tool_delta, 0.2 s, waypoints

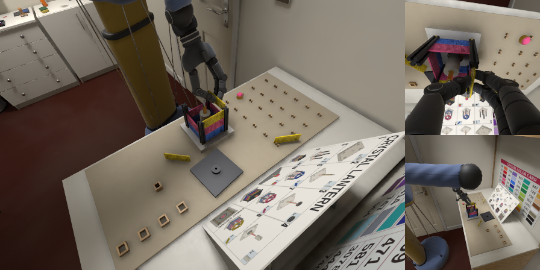R 8 441 506, 33 89 -32, 80 -8 60, 0, tips 0 -11 175, 15 9 177, -15 9 178. Base. Camera 1472, -6 79 61, 100 7 0

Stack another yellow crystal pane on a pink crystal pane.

R506498514500500500500t500521489i500484492m500484493 B500500500
